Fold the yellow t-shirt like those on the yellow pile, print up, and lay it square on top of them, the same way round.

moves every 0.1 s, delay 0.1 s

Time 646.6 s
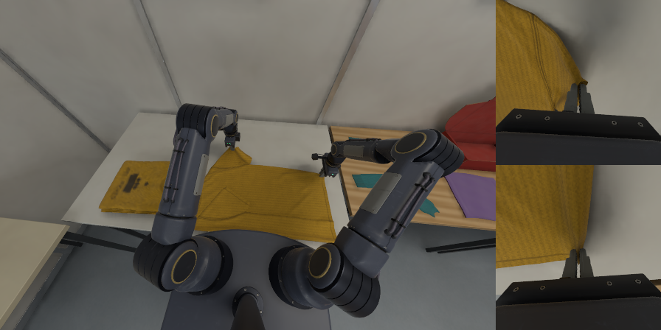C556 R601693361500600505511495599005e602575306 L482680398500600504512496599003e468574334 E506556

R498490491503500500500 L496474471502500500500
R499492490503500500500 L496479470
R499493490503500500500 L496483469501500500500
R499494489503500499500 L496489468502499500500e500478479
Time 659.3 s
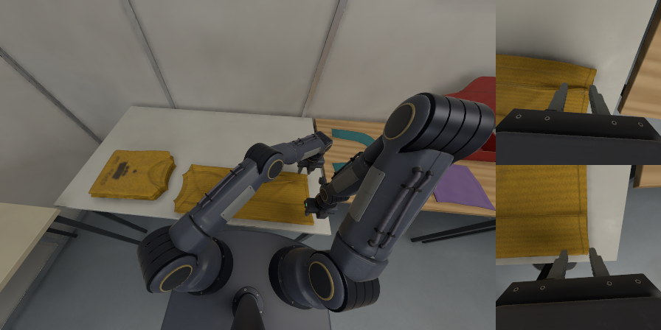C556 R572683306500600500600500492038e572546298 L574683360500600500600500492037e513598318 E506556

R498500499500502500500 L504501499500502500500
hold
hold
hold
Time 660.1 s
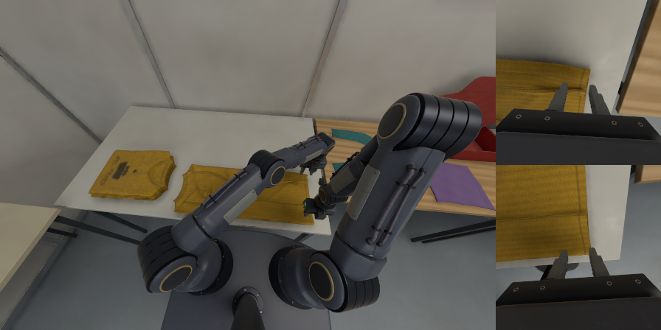C556 R571685306500600500599500489038e571548300 L577685360500600500599500489037e515604317 E506556

R500514499 L498514499501500500500
R500514499 L497515499
R500514499500499501500 L497514500
R500514499 L498514500
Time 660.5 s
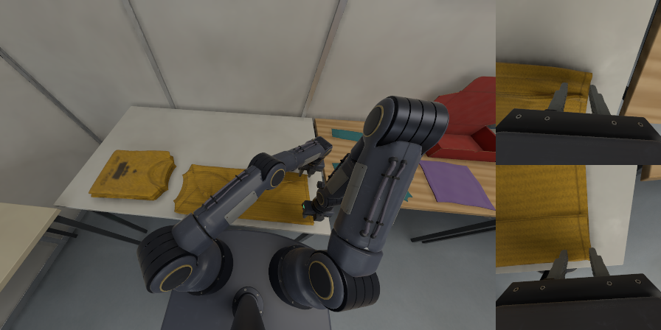C556 R571691306500600500599500489038e570554307 L577691360500600500599500489037e515608317 E506556

R500511499500500500500 L499511499
R499507499 L498506499
L498502499
hold
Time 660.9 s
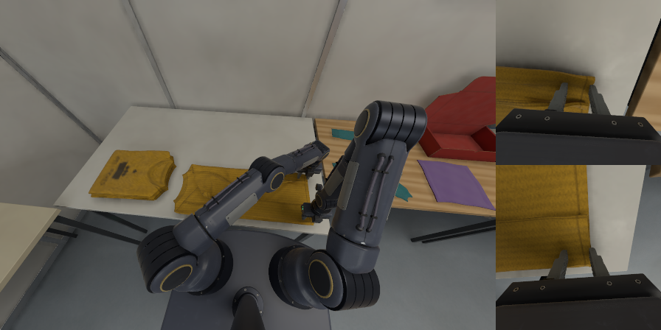C556 R572696306500600500599500489038e570559312 L576696360500600500599500489037e516612317 E506556

hold
hold
R499500499
R499501499 L498501499
R499502500 L498502499
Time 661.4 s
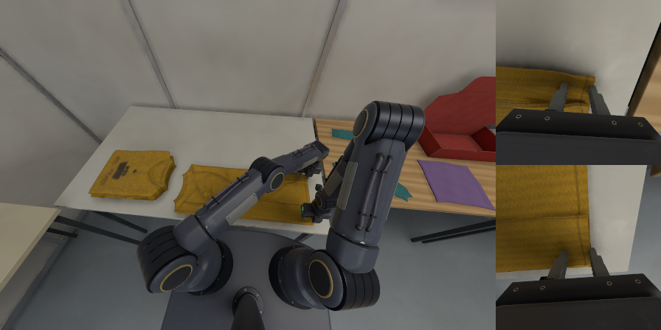C556 R572696306500600500599500489038e570559312 L576696360500600500599500489037e516612317 E506556

R499502500 L499502499
R499502499 L499502500
R499502499 L499502499
R500502499
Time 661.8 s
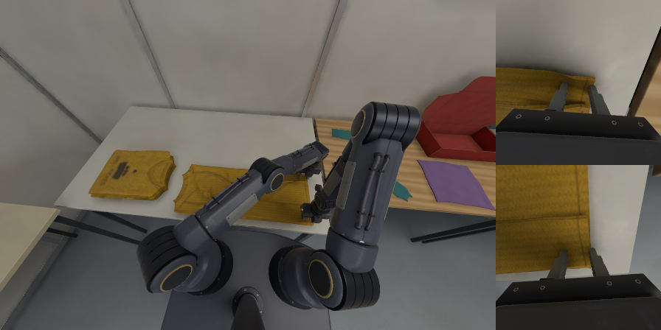C556 R572697306500600500599500489038e570561313 L576697360500600501599500489037e516614317 E506556

R499502499 L498501498
L498502499
L499502499
hold
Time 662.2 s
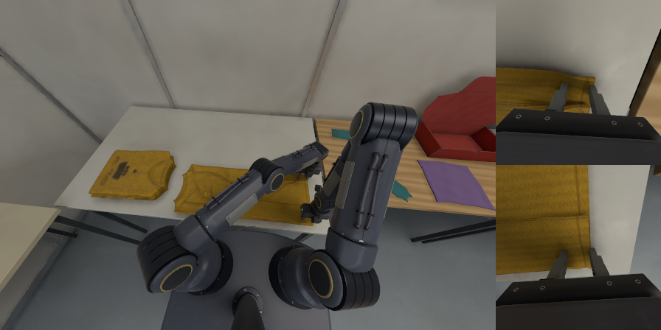C556 R572698306500600500599500489038e570561314 L576698361500600501599500489037e516614317 E506556

R499502499 L498502498
L498503499
hold
hold
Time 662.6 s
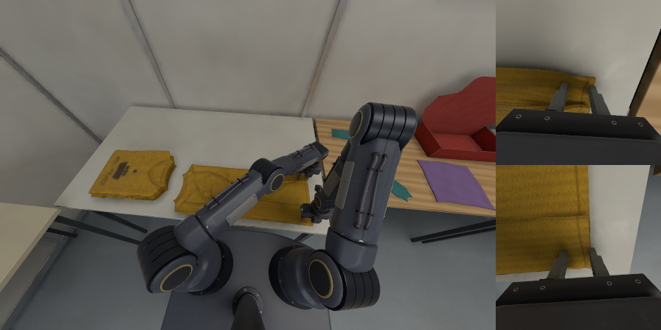C556 R572698306500600500599500489038e570561314 L577698361500600501599500489037e516615317 E506556

hold
R499501499500500500490 L498502498500500500490
R499501499500500500490 L498502498500500500490
R499501499500500500490 L498503499500500500490
hold
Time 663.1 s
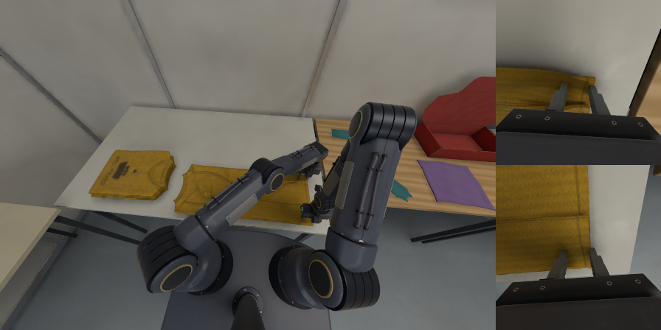C556 R572698306500600500599500489037e570561314 L576698361500600501599500489037e516614317 E506556

R499502499500500500490 L498502498500500500490
R499502499500500500490 L498503498500500500490
R499501499500500501490 L498503498500500500490
R499501499500500501490
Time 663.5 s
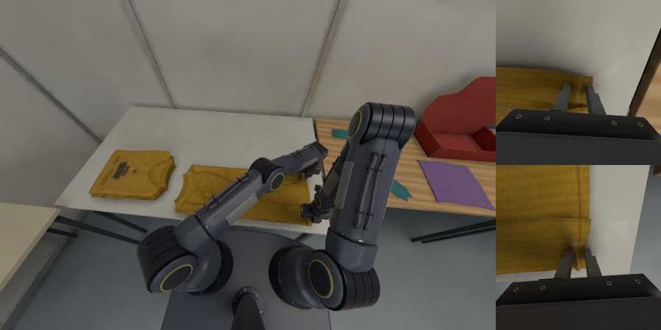C556 R572698306500600500599500489019e570561314 L577698361501600501599499489028e516614317 E506556

R500502500500500500491 L498503498500500500490
R499502500500500500491 L498503498500500500491
L498503499499500501492
R499501499500500500492 L498503499499500501494
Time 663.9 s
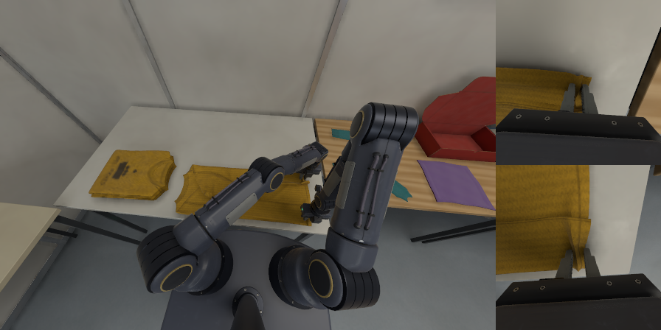C556 R572698306500600500599500489016e571561314 L577698361501600501599499489011e516613317 E506556

R500501499500500500494
R500502499500500500495
hold
hold
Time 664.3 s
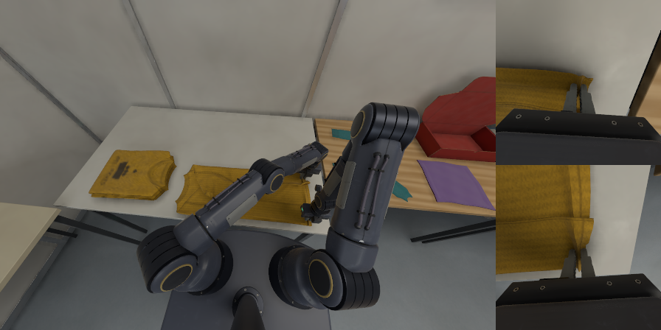C556 R572698306499600500599501489008e571561314 L577698361500600500599500489005e516615317 E506556

L499503498500500500490
hold
hold
L498502498
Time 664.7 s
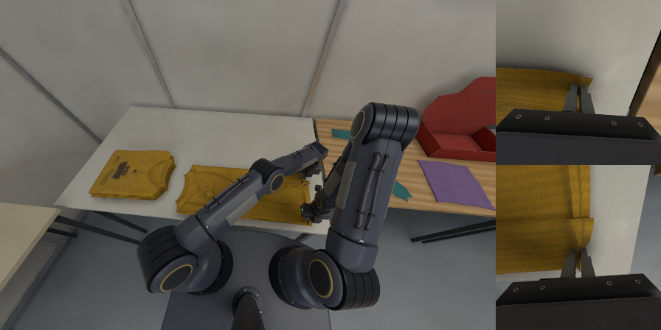C556 R572698306500600500599500490008e571561314 L577698361500600501599500489004e516615317 E506556

hold
hold
L499503498
hold
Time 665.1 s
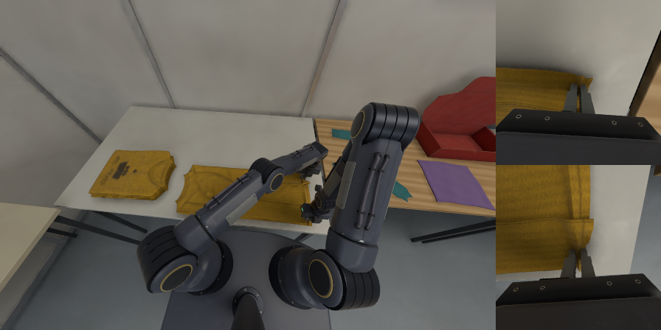C556 R572698306499600500599501490008e571561314 L576698361500600501599500489004e516614317 E506556

hold
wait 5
R499500499500499499500 L498501498
R499497499500498499500 L498498498499498500500
R497492499 L497492499
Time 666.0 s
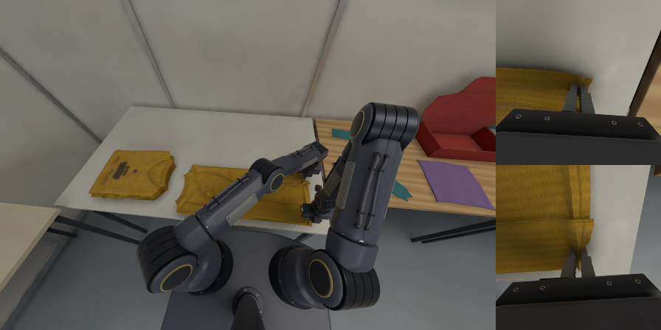C556 R572698306500600500600500490008e570561314 L576698361500600501599500489004e516614317 E506556

R495486499 L495486499
R492481499 L492480499
R490478500 L490478500
R488478500 L488477501
